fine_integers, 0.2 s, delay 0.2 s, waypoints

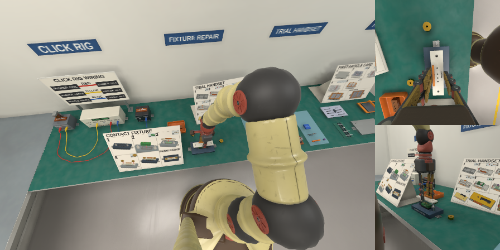R 409 151 86, -1 0 -100, -96 -29 1, 33. Base. Camera 44 204 939, 49 7 -87, 15 -99 0
40947,15121,8634,25125,-18730,-77,3333,0,0,0

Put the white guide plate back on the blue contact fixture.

40931,15088,8370,25188,-18680,-55,2584,11,1,-5
